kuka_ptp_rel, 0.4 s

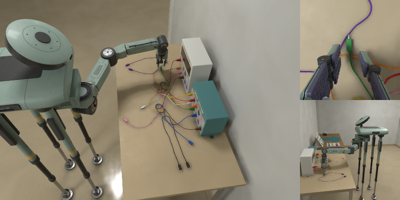R joints -71 97 89 66 -83 -90 -71, 743 451 66, 6 23 -97, 97 -23 1, 34. Torso joints 607. Base. Camera 474 -804 1175, 9 63 -77, 99 -14 0

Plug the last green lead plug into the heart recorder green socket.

PTP_REL {A1 0.27, A2 -0.64, A3 -0.12, A4 -0.82, A5 0.73, A6 -0.40, A7 -0.87}
